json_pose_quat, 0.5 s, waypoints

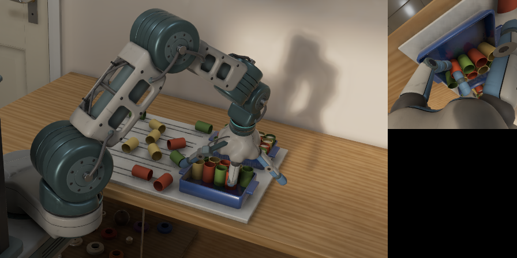R 421 -330 61, 25 11 -96, 93 24 27, 10, tips 0 -15 158, 121 0 141, 0 15 158, -122 0 140. Base. Camera -736 -620 764, 85 29 -44, 37 -93 9
{"arm": {"position": [0.421, -0.330, 0.061], "rotation": [0.067, 0.607, 0.783, 0.119], "gripper": 0.010, "thumb": [0.000, -0.015, 0.158], "index": [0.121, 0.000, 0.141], "middle": [0.000, 0.015, 0.158], "ring": [-0.122, 0.000, 0.140]}, "base": [0.000, 0.000, 0.000]}

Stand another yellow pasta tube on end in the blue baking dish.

{"arm": {"position": [0.441, -0.338, 0.091], "gripper": 0.021, "thumb": [0.000, -0.023, 0.158], "index": [0.124, 0.000, 0.138], "middle": [0.000, 0.023, 0.158], "ring": [-0.124, 0.000, 0.138]}}
